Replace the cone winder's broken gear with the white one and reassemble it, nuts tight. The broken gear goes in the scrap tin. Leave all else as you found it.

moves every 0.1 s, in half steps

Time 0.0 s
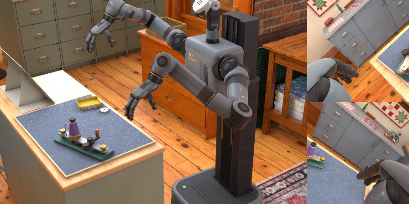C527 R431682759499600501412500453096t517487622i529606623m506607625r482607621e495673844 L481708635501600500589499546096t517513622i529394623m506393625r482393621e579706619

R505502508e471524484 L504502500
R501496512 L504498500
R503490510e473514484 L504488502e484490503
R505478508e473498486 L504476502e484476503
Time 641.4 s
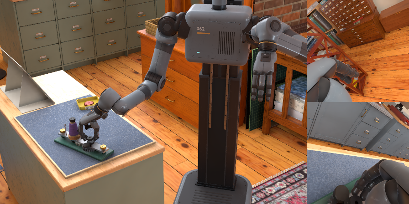C527 R419753663500600500400500504026t515525624i525567625m506568624r487541558e497719736 L587668593501600501529499596096t517513622i529394623m506393625r482393621e668665652

R502502504498382500500t501500500i500502500m500499501r500499504
R500500504498392500500m500500501r500499505
R500498504498434500500r500499506
R500498504498478500500t501500500m500501500r500500505
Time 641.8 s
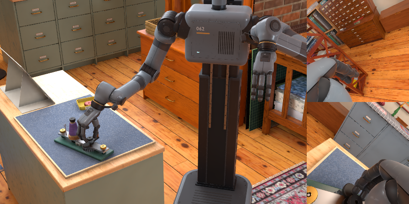C527 R419753663499600500416499445027t516525624i526569625m506568625r487540564e490715755 L587668593501600501529499596096t517513622i529394623m506393625r482393621e668665652

hold
hold
Rt500503500i500495500m500497500r500500501
Ri500497499m500499499
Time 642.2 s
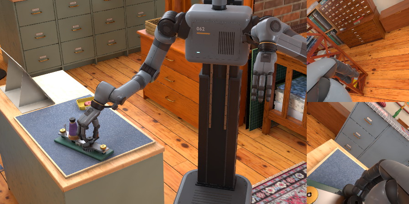C527 R420753663499600500417499445025t517526624i525567625m506567625r487540566e490715756 L587668593501600501529499596096t517513622i529394623m506393625r482393621e668665652

Rt501507499i500495499m500497499r500500499
Rt500501500i500498500m500499500r500500501
Rt500504499i500496500m500498500r500500499
Rt500508498i500494499m500497499r500500497
R502502502498508500500t501509498m500496499r500500497
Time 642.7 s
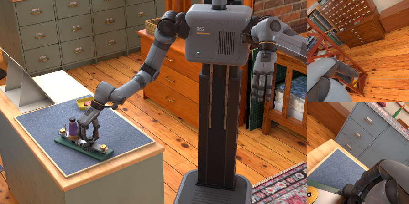C527 R420753663499600499417499445021t517528624i525565625m506565624r487540566e490715756 L587668593501600501529499596096t517513622i529394623m506393625r482393621e668665652

R502502502500548498500t501510498i499493498m500496499r500500497e509514441
R500502500500590498500r500500497
R500502500500612500500t501511497
R502502500502616502500t502513497i499493498m500497499r500500497e513502363
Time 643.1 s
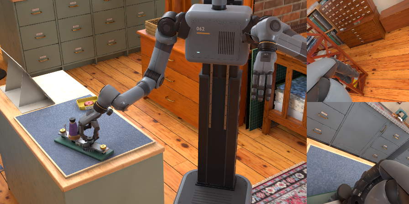C527 R419753663501600498400501499019t516528624i525564625m506563624r487540562e497719741 L587668593501600501529499596096t517513622i529394623m506393625r482393621e668665652

R502502500504616500500r500500497e484482369
R500502502502618500500m500496499e472468370
R498502502502618500500r500501498
R500500502502608500500
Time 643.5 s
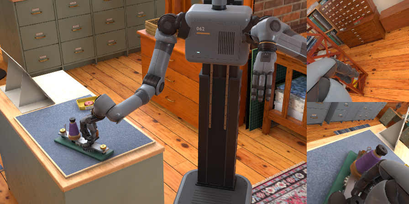C527 R419753663500600498437502577019t515528624i525564625m506564624r487540559e495714716 L587668593501600501529499596096t517513622i529394623m506393625r482393621e668665652

R502500502502566500500t504511497i500495499m500497499r500501498
R502502502502524500500t503507498i500496499m500498499r500501499
Rt501502500i500498500m500499500r500499500
R500500504500490500500t499499500i500499500m500500499r500499501
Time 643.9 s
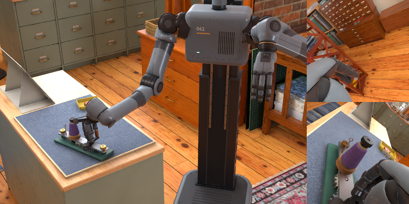C527 R419753663500600499463501593020t516528623i525565625m506564624r487542557e493710708 L587668593501600501529499596096t517513622i529394623m506393625r482393621e668665652

R500502502500450500500t499499500i500501500m500501500
R500502502498408500500t500498500i500502500m500502500e504530574
R502502504498388500500t500498500i500503499m500503500
R504502506498384500500t500497500m500503500
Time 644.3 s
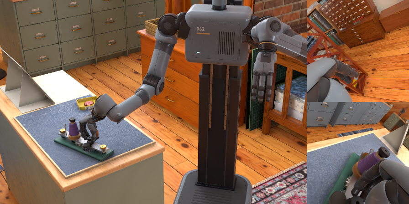C527 R419753663500600499417500556024t515526624i525566625m506566624r487541558e495717725 L587668593501600501529499596096t517513622i529394623m506393625r482393621e668665652

R504500504498384500500t500498500m500502500e480506604
R502500504498382500500t502505500i500497500m500498501r500500509
R500502504498382500500t502505499i500500501m500499500
R500500504498392500500t502508499i500498500m500498500r500500506
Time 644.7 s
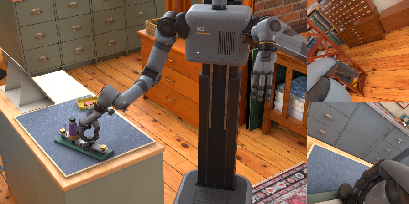C527 R420753663500600500402500482024t516526624i525567624m506567625r487540562e491716751 L587668593501600501529499596096t517513622i529394623m506393625r482393621e668665652

R500498504498434500500t500501500i500501500m500497500r500500502
Rt500504499i500497499m500498499
R500500502498498498500t500509498i500495499m500496499r500500498
R500502502498508500500r500500497
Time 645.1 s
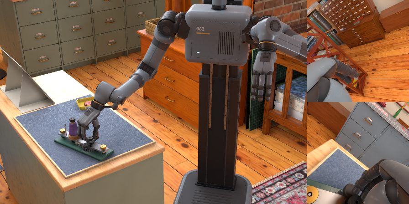C527 R420753663500600499417499444021t517528623i525566624m506565624r487540566e487713758 L587668593501600501529499596096t517513622i529394623m506393625r482393621e668665652

R500500502500548500500e511516441
R500500502500592498500t501510498r500500497
R498502500500612500500t501510497i500495499m500497499r500500497
R500502500502618502500t501512497m500496499e515506360
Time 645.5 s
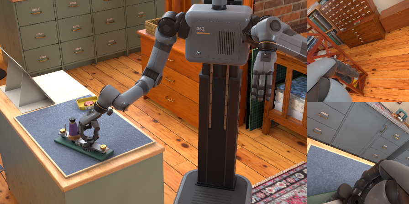C527 R419753663501600498400501499019t517529623i525565624m506564624r487540562e494718743 L587668593501600501529499596096t517513622i529394623m506393625r482393621e668665652

R500502500502618500500t502513496r500500497
R498502502502616500500
R500500502502616500500m500496498r500501497
R500500502502608500500
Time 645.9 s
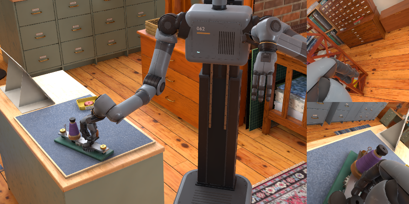C527 R419753663500600498428502569019t516529623i525565624m506564624r487540559e495714716 L587668593501600501529499596096t517513622i529394623m506393625r482393621e668665652

R502500502502568500500
R502500504502524500500t502509498i500496499m500497499
Rt501503500i500498500m500498500
R500500506500492500500t500499500i500501500m500500501r500500501
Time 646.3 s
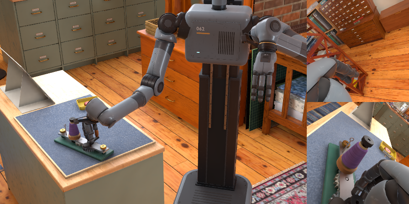C527 R419754663500600499462501593019t516529623i525565625m506565624r487541558e494710707 L587668593501600501529499596096t517513622i529394623m506393625r482393621e668665652

R500500504500452500500t500499500m500501500e494514531
R502502504500408500500t500499500i500502500m500503500
R502502504498388500500t500499500i500502500
R502502504498382500500i500502500
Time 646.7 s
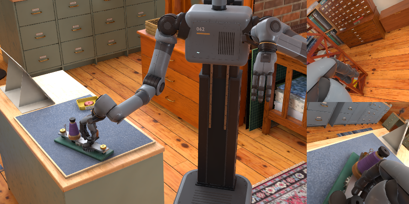C527 R419754663500600499418501557024t517526624i525567625m506567624r487541559e496717724 L587668593501600501529499596096t517513622i529394623m506393625r482393621e668665652

R502500504498382500500t499499500e482506606
R502500504498384500500t500501500i500497500m500497500r500499508
R502502504498382500500t500503500i500498500m500499500
R502502504498390500500t501508498i500496499m500497499r500500505e446468579
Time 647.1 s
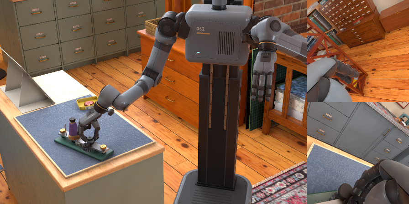C527 R419753663500600500402500482024t516526624i525567625m506566625r487540562e492717750 L587668593501600501529499596096t517513622i529394623m506393625r482393621e668665652

R500498504498434500500t501513497i500495498m500496498r500501498
R500498504t501513496i500494498m500495498r500500497
Rt500512497r500500497
R500498502498506500500t500511497r500500497
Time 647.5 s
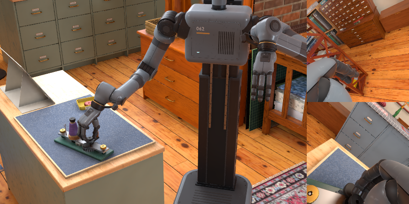C527 R420753663500600500417499445019t517530623i525566624m506565624r487541563e488713758 L587668593501600501529499596096t517513622i529394623m506393625r482393621e668665652

R500498502498548500500
R498500500500592498500t501509498m500497499r500500497
R500500500500612500500t501510497m500497499r500501497e526522370
R500500500502616502500t501512497
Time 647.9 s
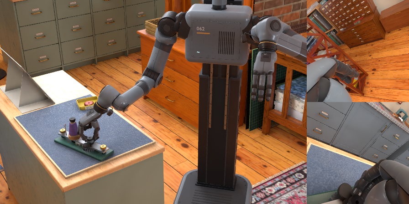C527 R420753663501600498400501498019t516529623i525565624m506564623r487541559e495718743 L587668593501600501529499596096t517513622i529394623m506393625r482393621e668665652

R500500500502618500500i500494499m500496499r500501498
R500498502502618500500t502513497r500501498
R500498502502618500500e477454357
R500500502502608500500
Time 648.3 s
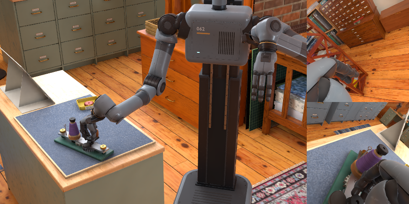C527 R419754663500600498436502577019t515529623i525564624m506564624r486542557e495715716 L587668593501600501529499596096t517513622i529394623m506393625r482393621e668665652

R502498502502568500500
R502498502502526500500t503510498i500497499m500497499
Rt501503499i500499499m500499499
R502498504500492500500t500499500i500500499m500500499
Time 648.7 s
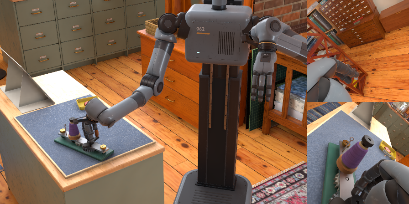C527 R419754663500600498463502593019t515529623i525565624m506564624r486543556e493710707 L587668593501600501529499596096t517513622i529394623m506393625r482393621e668665652

R502500504500450500500t500498500i500501500m500501500
R502500504500406502500t500498500i500502500m500502500
R502500504498388500500t500498500m500502501
R502502504498384500500i500502500m500502500e492520603
